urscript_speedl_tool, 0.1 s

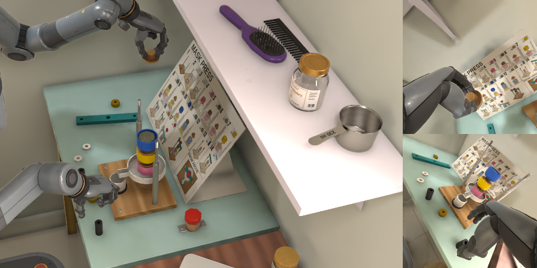R -184 1269 1061, 0 100 0, 72 0 69, 69, tips 16 4 124, 27 89 125, 6 89 125, -13 40 67. L -64 1032 1430, 0 100 0, -92 0 -39, 20, tips 17 -28 123, 25 -64 125, 6 -65 124, -14 -42 57. Base. Camera 1350, 5 68 73, 100 -8 0

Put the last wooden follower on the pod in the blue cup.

speedl(in_tool([0.000, 0.000, 0.000, 0.00, 0.00, 0.00]), a=5) # right
rq_move(72) # right
set_thumb([0.000, 0.000, 0.000]) # right
set_index([0.000, 0.000, 0.000]) # right
set_middle([0.000, 0.000, 0.000]) # right
set_ring([0.000, 0.000, 0.000]) # right
speedl(in_tool([0.178, 0.080, -0.022, 0.07, 0.02, 0.07]), a=5) # left
rq_move(241) # left
set_thumb([0.000, 0.000, 0.000]) # left
set_index([0.000, 0.000, 0.000]) # left
set_middle([0.000, 0.000, 0.000]) # left
set_ring([0.000, 0.000, 0.000]) # left
set_base([0.000, 0.000, 0.00])
